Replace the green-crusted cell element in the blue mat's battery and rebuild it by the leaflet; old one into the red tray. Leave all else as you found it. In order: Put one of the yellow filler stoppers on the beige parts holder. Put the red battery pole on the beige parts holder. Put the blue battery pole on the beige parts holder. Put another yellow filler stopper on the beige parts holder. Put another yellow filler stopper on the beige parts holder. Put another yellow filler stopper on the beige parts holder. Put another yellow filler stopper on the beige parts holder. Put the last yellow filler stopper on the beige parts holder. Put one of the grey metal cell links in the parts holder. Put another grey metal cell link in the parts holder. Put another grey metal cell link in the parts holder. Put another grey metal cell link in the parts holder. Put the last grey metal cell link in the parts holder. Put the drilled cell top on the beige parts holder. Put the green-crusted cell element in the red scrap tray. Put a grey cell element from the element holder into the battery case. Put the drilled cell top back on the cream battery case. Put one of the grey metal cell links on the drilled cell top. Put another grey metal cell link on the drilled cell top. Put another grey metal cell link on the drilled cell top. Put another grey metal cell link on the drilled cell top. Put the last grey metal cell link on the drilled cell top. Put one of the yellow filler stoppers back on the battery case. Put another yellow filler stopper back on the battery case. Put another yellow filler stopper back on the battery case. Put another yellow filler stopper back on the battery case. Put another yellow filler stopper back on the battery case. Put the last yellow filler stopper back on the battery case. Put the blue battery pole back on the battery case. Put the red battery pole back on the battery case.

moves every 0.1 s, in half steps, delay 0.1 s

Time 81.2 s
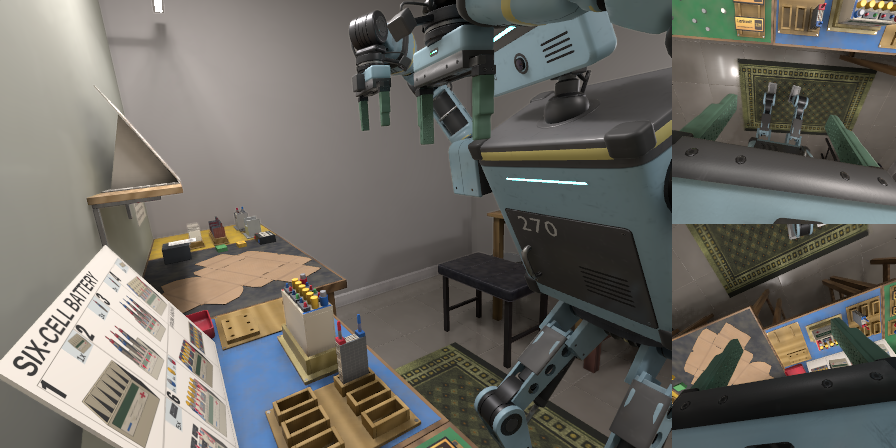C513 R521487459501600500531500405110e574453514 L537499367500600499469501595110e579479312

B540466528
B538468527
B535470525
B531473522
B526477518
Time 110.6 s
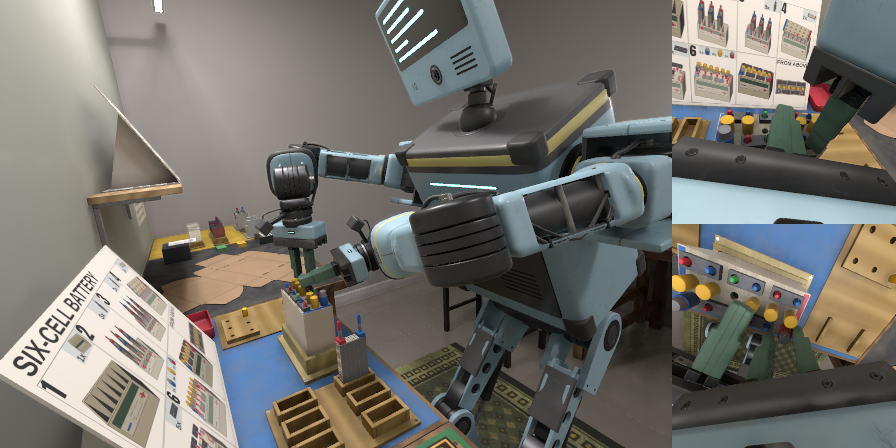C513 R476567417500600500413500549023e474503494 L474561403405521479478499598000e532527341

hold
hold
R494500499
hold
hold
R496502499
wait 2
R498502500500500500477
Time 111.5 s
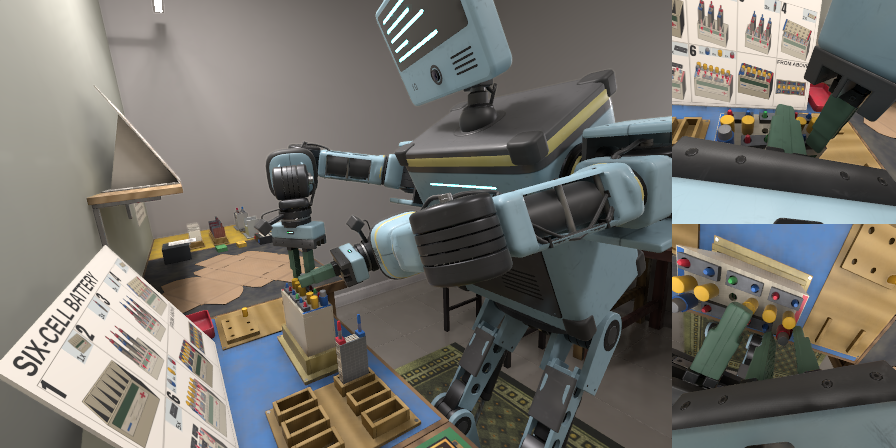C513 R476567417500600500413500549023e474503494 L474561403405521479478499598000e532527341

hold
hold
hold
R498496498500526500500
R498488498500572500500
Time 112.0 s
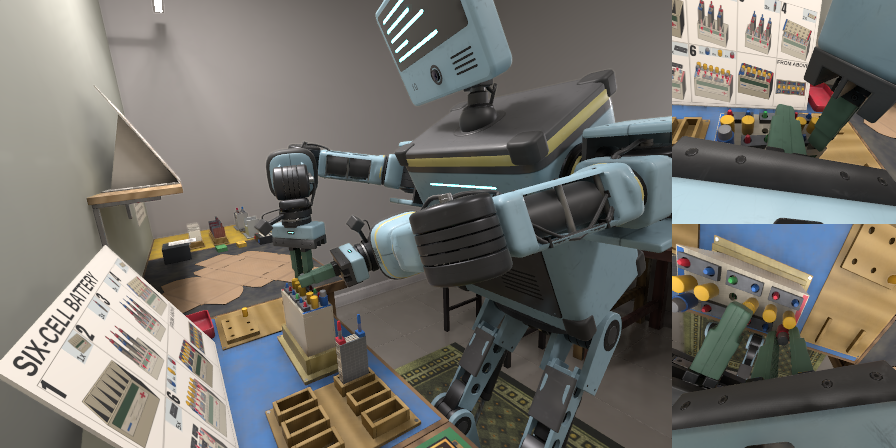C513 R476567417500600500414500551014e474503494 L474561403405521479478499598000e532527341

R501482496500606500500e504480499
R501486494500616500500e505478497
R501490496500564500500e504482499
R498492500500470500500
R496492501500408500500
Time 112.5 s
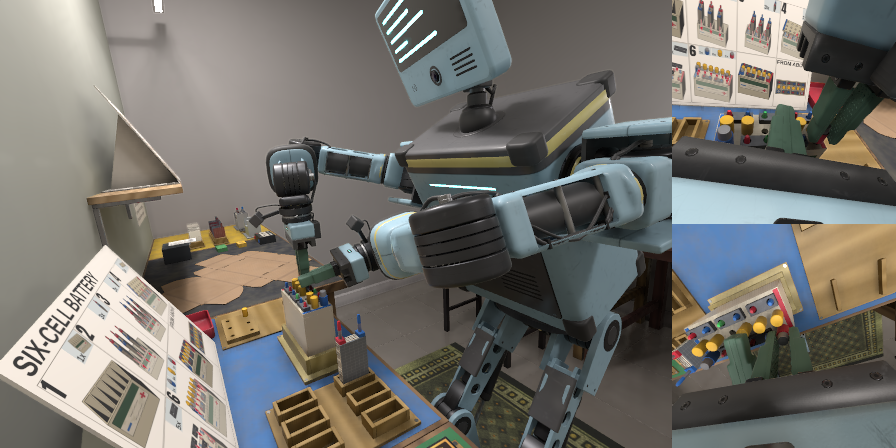C513 R476565417500600500466500594014e475499494 L474561403405521479478499598000e531527341

R495492503498388500500
R495494503498410500500e499506504
R496496501500456500500
R498496500500488500500
R498498500
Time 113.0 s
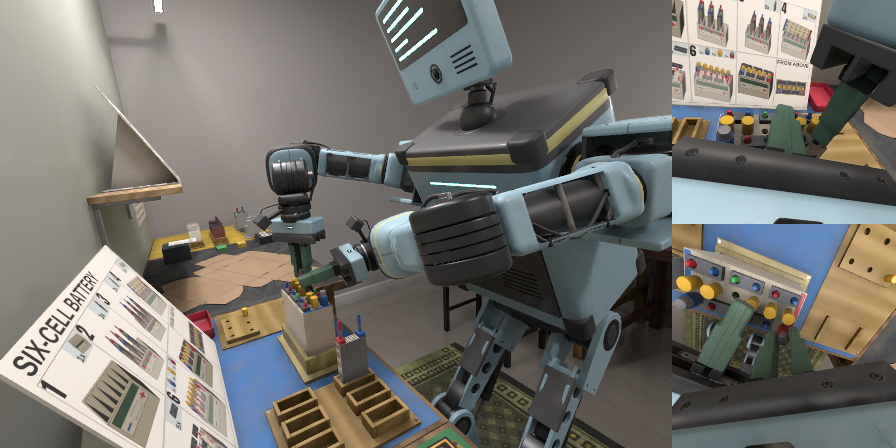C513 R476564417500600500413500550014e474501495 L474561403405521479478500598000e532526341

hold
R498492500
R498480500
R491468505
R477464515
R458476532
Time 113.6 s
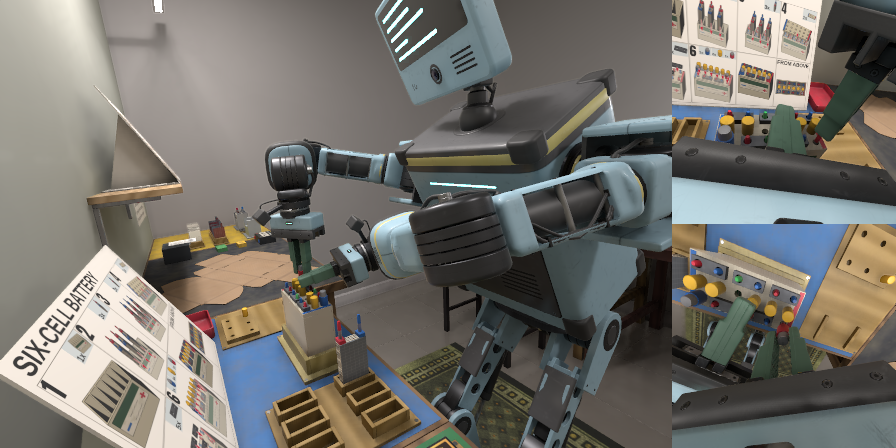C513 R475561417500600500413500549014e475500495 L474561403405521479478500598000e532527341

R435490548
R422502558500502500500
R417510561500504500500
R422524558e507516534
R429546551502504500500e504520525
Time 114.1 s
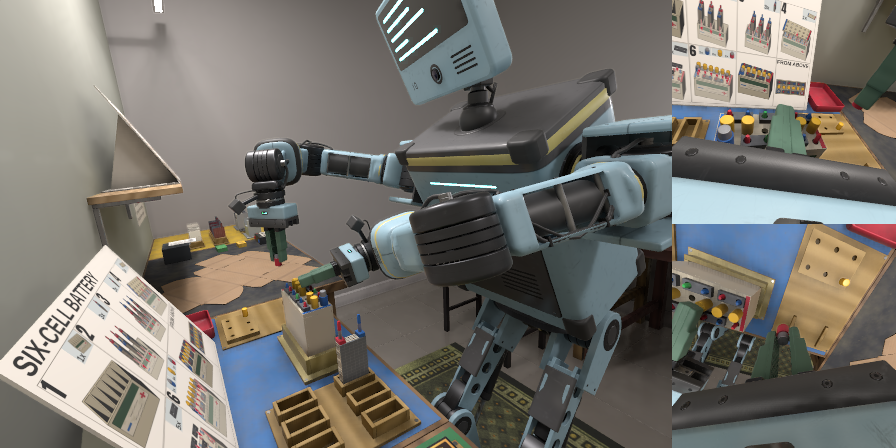C513 R458558430500600499414500551014e477502506 L474561403405521479478500598000e532527341

R443568539e499528516
R459586528500502500500e497536508
R475596516500502500500e495540503
R487602508500504502500e494538497
R494598501
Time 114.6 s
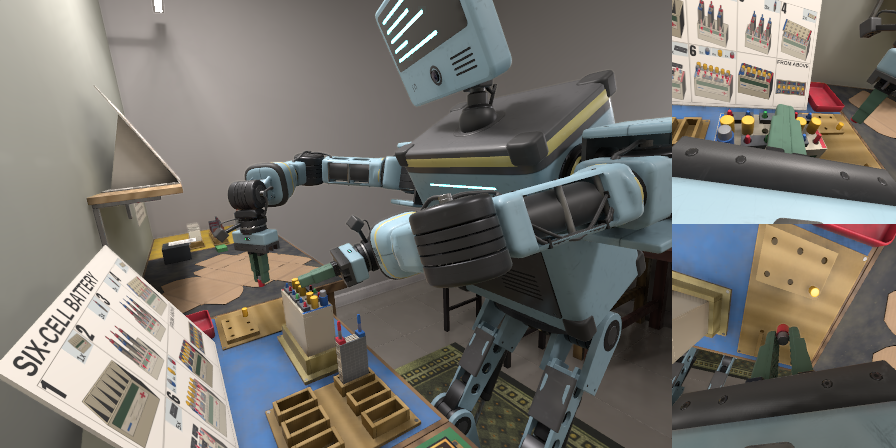C513 R445576440501600500415500553014e477511510 L474561403405521479478500598000e532527341

R498588500
R498568500
R498546500
R498524500
hold
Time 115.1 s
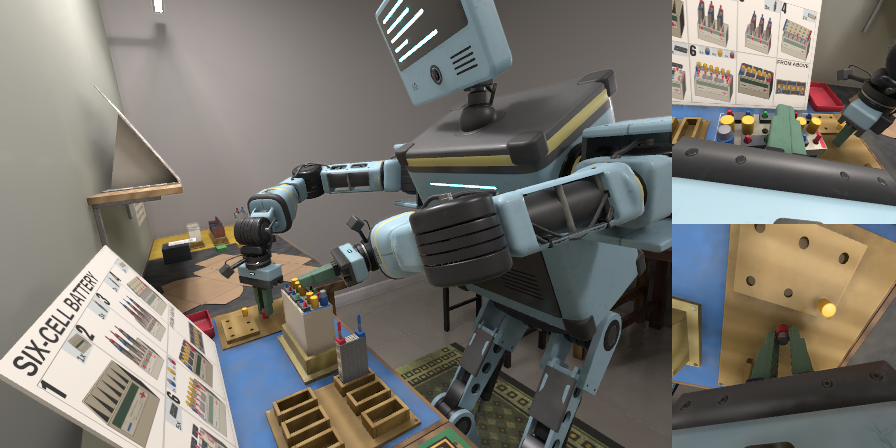C513 R445597440500600500416500554014e475519508 L474561403405521479478500598000e532527341

hold
hold
R498504500500500498510
R498504500500500498509
hold
hold
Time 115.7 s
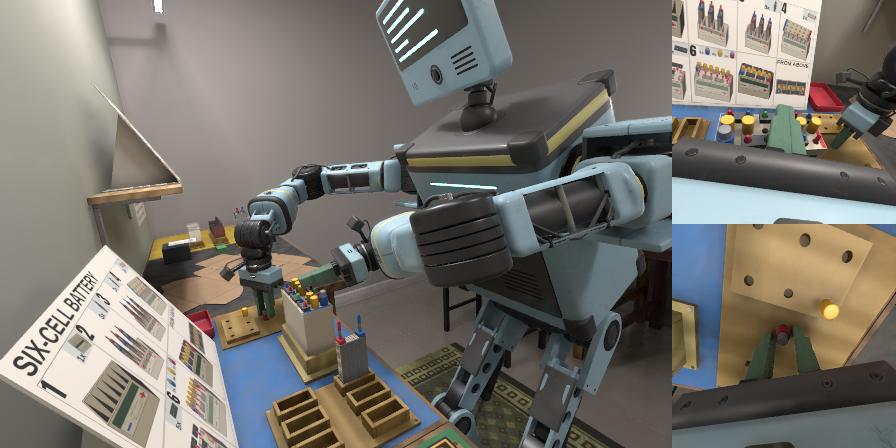C513 R445598440500600500416500554023e475519508 L474561403405521479478499598000e532527341

R496486497
R496458497
R498428498500508500500
R500410500500520500500
R500400498500530500500e507456509
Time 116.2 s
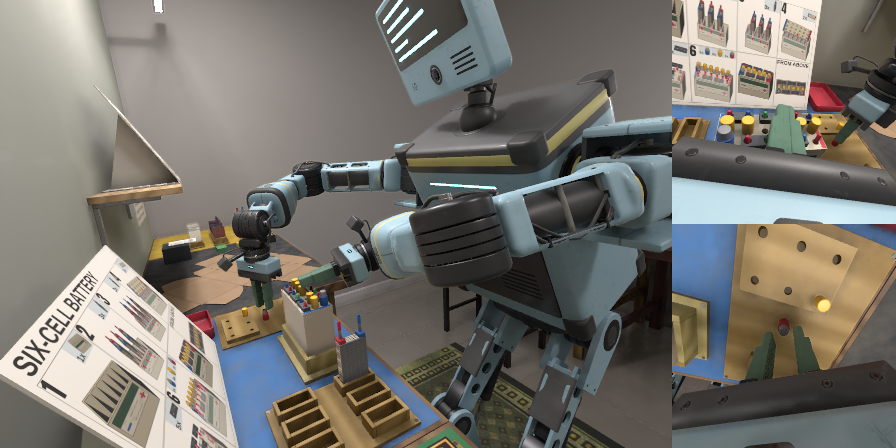C513 R445589440500600500417500556023e476516509 L474561403405521479478500598000e532527341

R505398493500538498500e506448501
R513404482500542498500
R524410467500542498500
R538428454502542498500
R553448438502542500500
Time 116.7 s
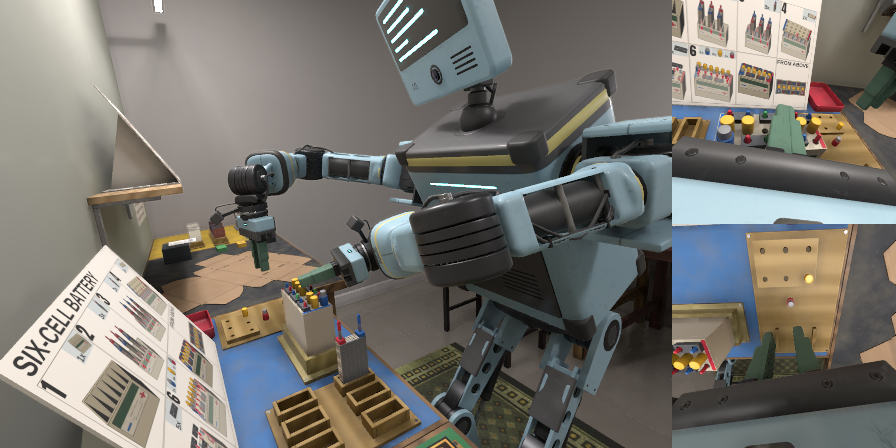C513 R448562436500600500441500581023e477504509 L474561403405521479478500598000e532527341

R561474427500542500500
R563490423500542498500
R565500423500544498500e495476434
R565502422500544500500
R565502422500544500500
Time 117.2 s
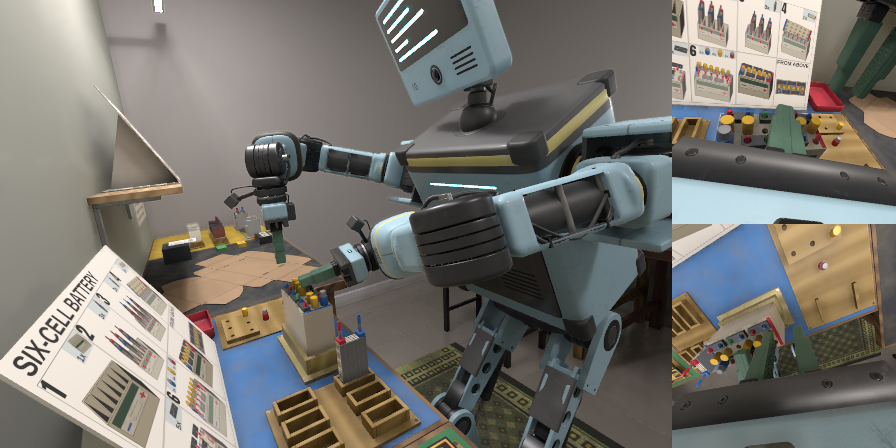C513 R467555415500600500481500598023e476496491 L474561403405521479478499598000e532527341

R565500422500542500500
R565504422498534500500
R565508423498520498500
R551520437500508498500e509494433
R529540460
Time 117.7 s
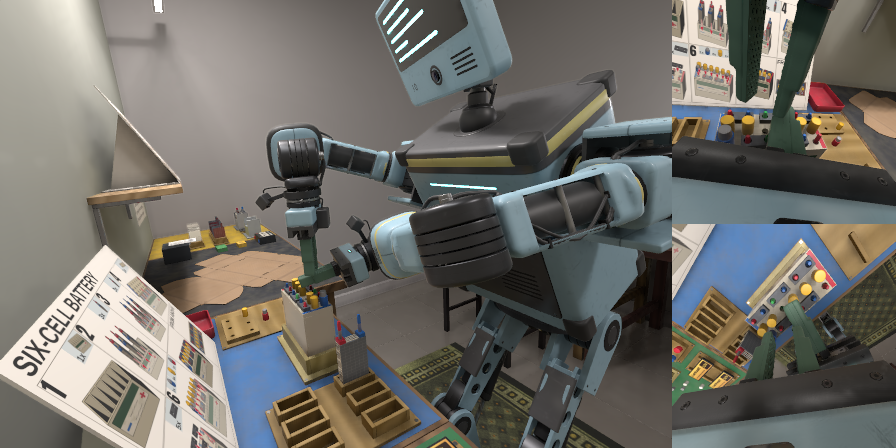C513 R484555397500600500509500600023e476493474 L474561403405521479478500598000e532527341

R511546484
R501540496
R498528500
R498526500
R496520499
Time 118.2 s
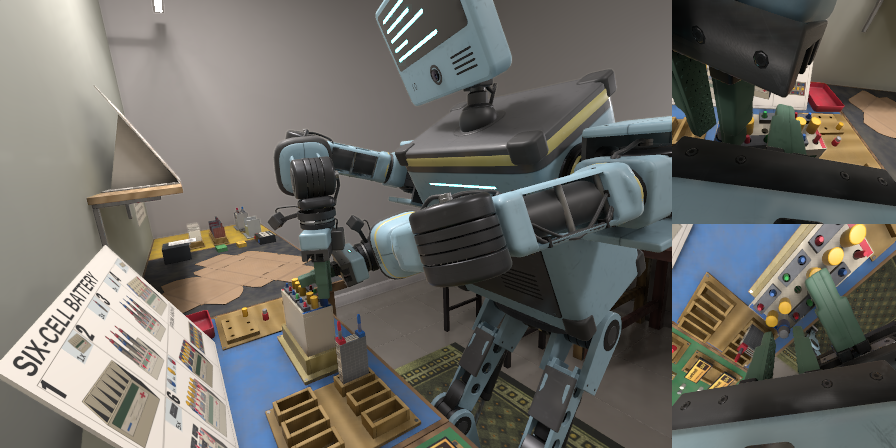C513 R489565392500600500510500600023e476496467 L474561403405521479478500598000e532527341

R496510499
hold
hold
R498502500500500500477
hold
hold
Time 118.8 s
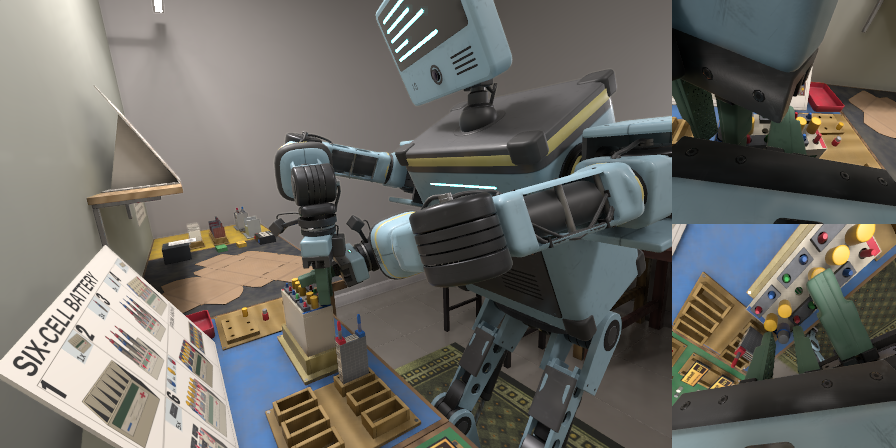C513 R489567392500600500510500600020e476497467 L474561403405521479478500598000e532527341

hold
R496496499500474500500
R495488503500428500500
R495484503500396500500
R497486504500384500500
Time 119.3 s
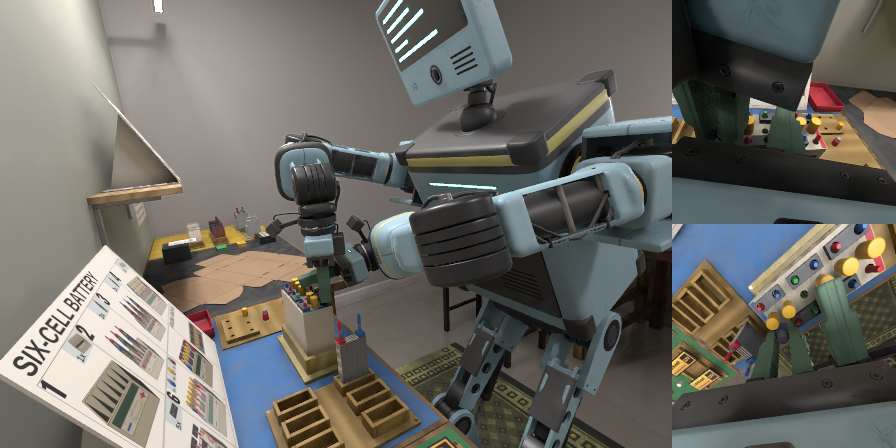C513 R489566392500600500485500599014e476498468 L474561403405521479478499598000e532527341

R498488502498434500500
R500490498498528500500e504486499
R501490494500594500500e509470497
R499488494500616500500
R499490494500590500500
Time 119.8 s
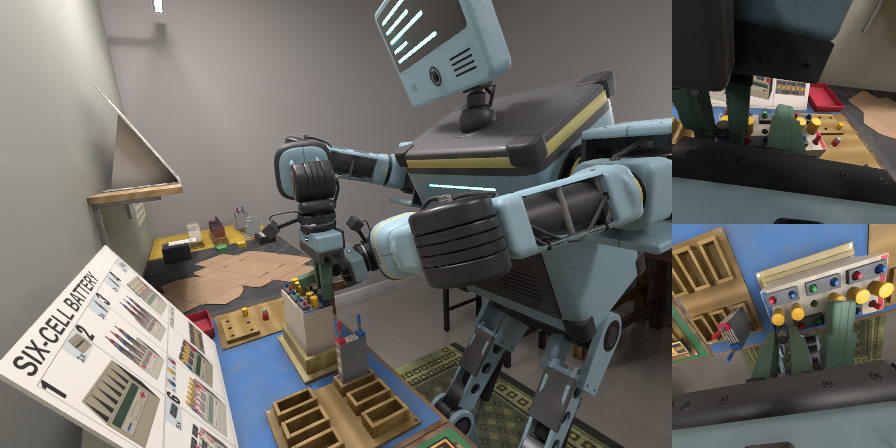C513 R489565392500600500469500595014e476498468 L474561403405521479478499598000e531527341

R498492498500544500500
hold
R498494500
hold
R498492502500474500500
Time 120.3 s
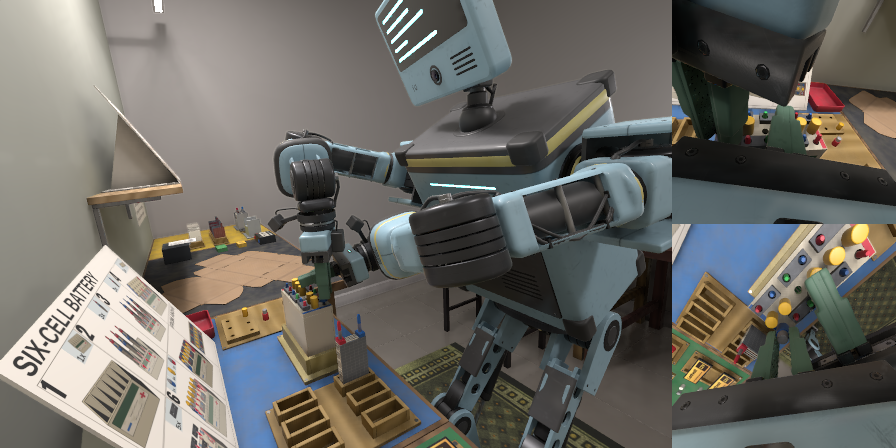C513 R489565392500600500510500600014e476496467 L474561403405521479478499598000e532527341

R497490504500428500500
R497488504500394502500
R495488503500384502500
R496488501500436500500
R498488498500528500500e504486499
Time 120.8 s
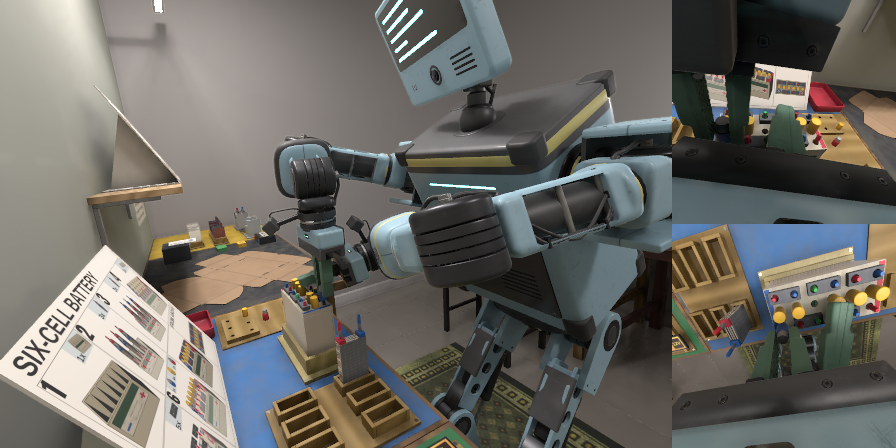C513 R489564392500600500440500580014e475500469 L474561403405521479478499598000e532527341

R498488498500568500500e506478501
R498492498500542500500e504486499
Re502494498
hold
R498504500500500500500
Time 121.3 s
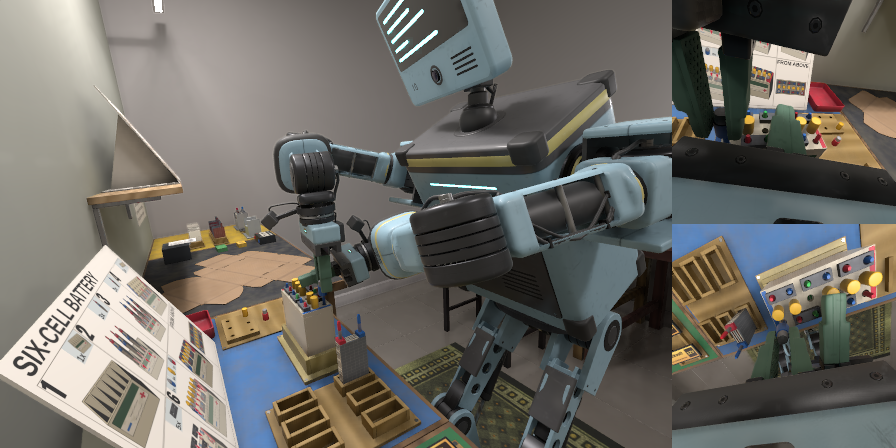C513 R489562392500600500467500594014e476496468 L474561403405521479478499598000e532527341

hold
hold
hold
R498496502
R496486501
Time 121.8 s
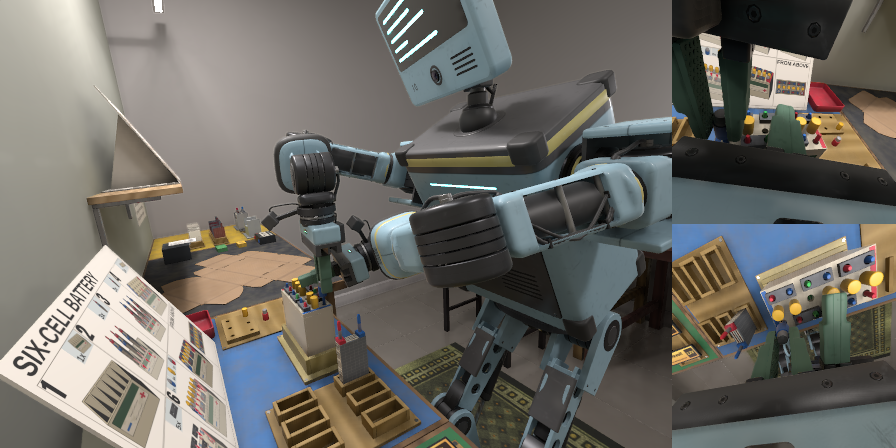C513 R489562392500600500467500594014e476496468 L474561403405521479478499598000e532527341

R493468505
R486456512500498498500
R462460536500490500500
R440474559500480500500
R427488573500476500500
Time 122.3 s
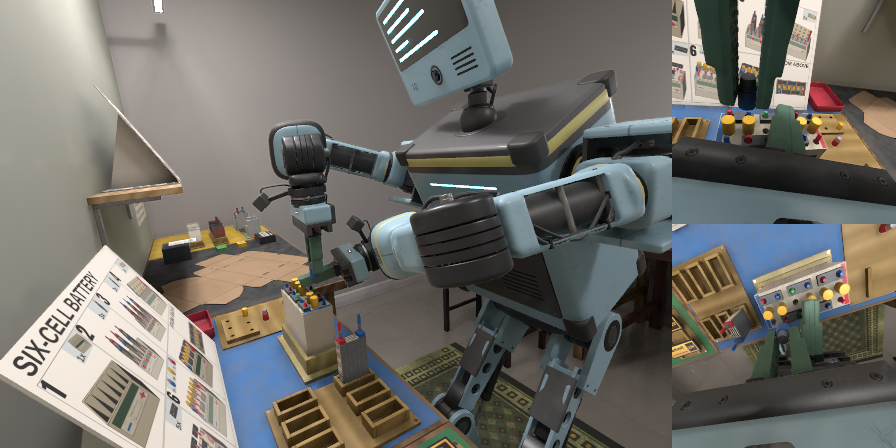C513 R483553398499600500462500592014e476493473 L474561403405521479478499598000e532527341

R425500575500476498500
R423504575500476500500
R423504575500476500500e503512569
R425510575500476500500
R428522571500476500500
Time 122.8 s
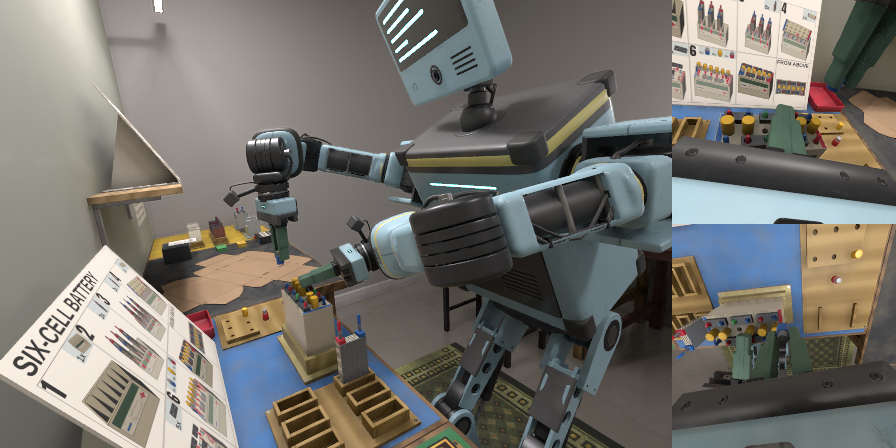C513 R463552418500600500442500581014e475497493 L474561403405521479478500598000e532527341

R437550561502476500500
R448572548502474500500
R464590533500474500500
R476600520500476502500
R487604508500476502500e495542503
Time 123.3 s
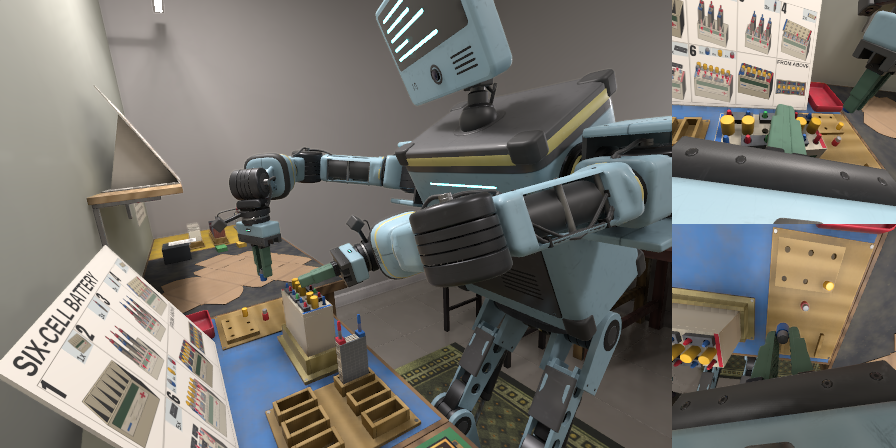C513 R450570431500600500425500566014e475507504 L474561403405521479478499598000e532527341

R494604501500478500500e495538495
R496600499500484500500e495540493
R496586499e497534493
R498562500500498500500
R498536498
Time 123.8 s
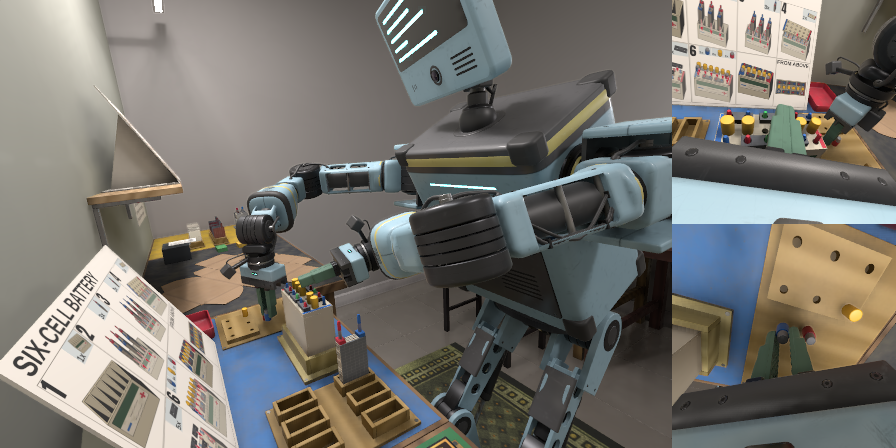C513 R449595432500600500416500554014e474518503 L474561403405521479478500598000e532527341

R498516500
hold
hold
R498506500500500500510
R498506500500500500509
hold
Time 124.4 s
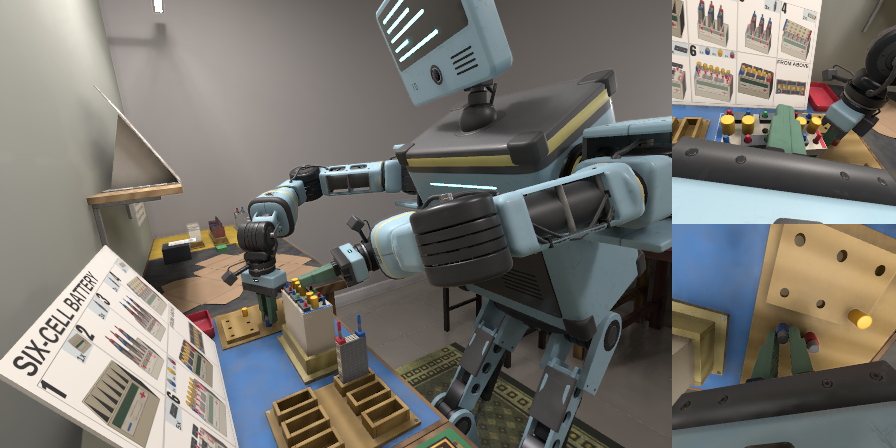C513 R449597432500600500416500554020e474520502 L474561403405521479478499598000e532527341

hold
R498496500
R498474500500498498500
R498450500500494498500
R498442500500482500500
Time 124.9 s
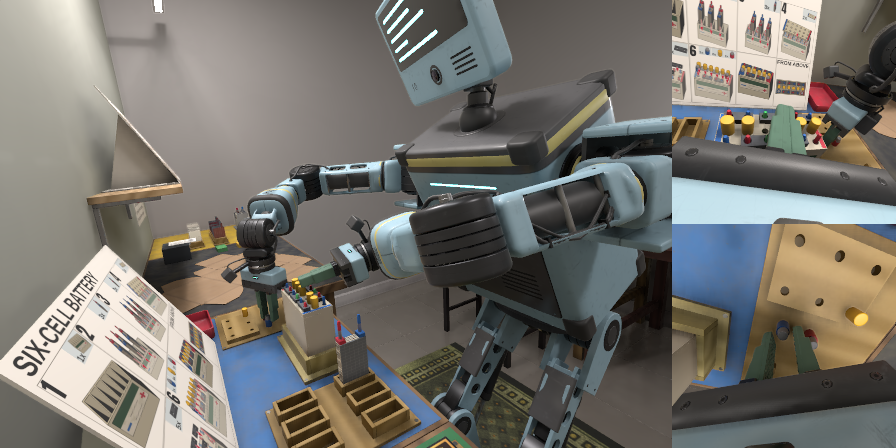C513 R449592432500600500415500552023e474518503 L474561403405521479478500598000e532527341

R500446498500470500500
R500450498500466500500
R500450498500464500500
R501450496500464500500
R503452492500466498500e502474498
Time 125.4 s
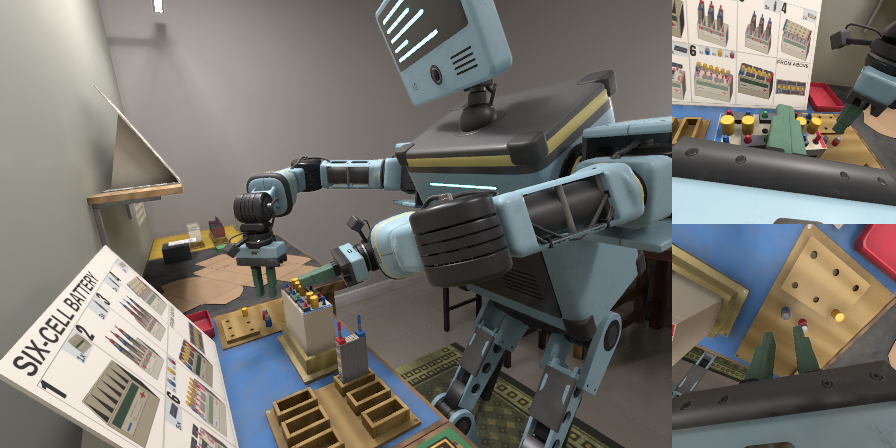C513 R450578432499600500403499524023e475512505 L474561403405521479478500598000e532527341

R508452489500466498500
R512454486500464500500
R517458481500464500500
R520464477500464500500
R525470470500464500500
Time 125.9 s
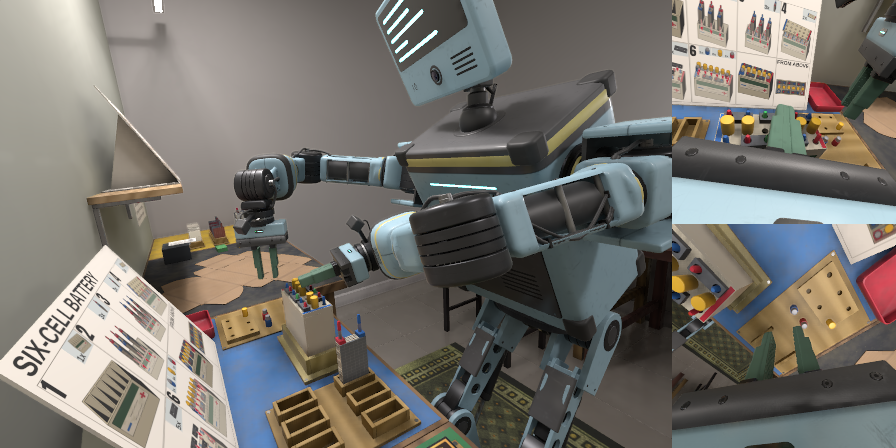C513 R454566428500600500400500494023e475507503 L474561403405521479478500598000e532527341

R530478466502466500500
R532488465500466500500
R534496463500466498500
R539500460500470498500e493494466
R542504456500476500500e496492463
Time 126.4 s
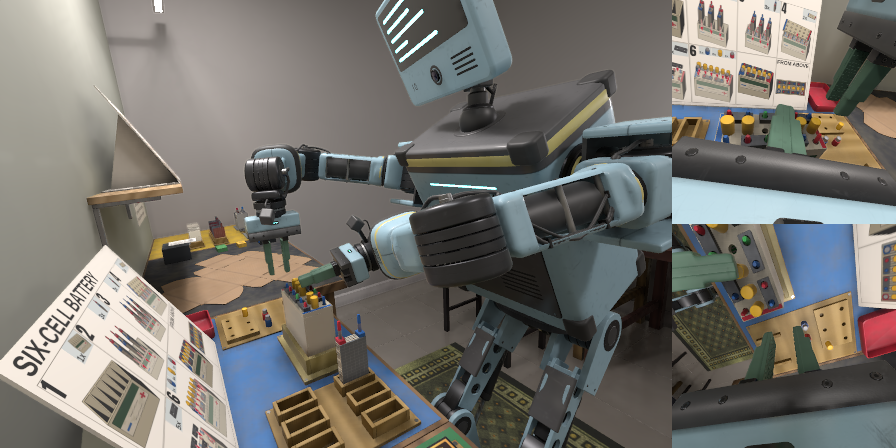C513 R463562419500600500407500462023e474505497 L474561403405521479478500598000e532527341

R542510454500486500500e494496461
R539516458e496500461
R525520474
R508518489
R500512498
